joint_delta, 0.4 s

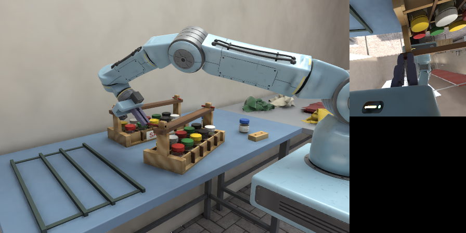R joints -34 70 -31 49 -94 -147 54, 571 234 148, -69 -19 -70, 27 -96 1, 6. Torso joints 582. Base. Camera -93 696 383, 72 -64 -26, -67 -75 0

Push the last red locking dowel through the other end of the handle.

R478486470549481541444494
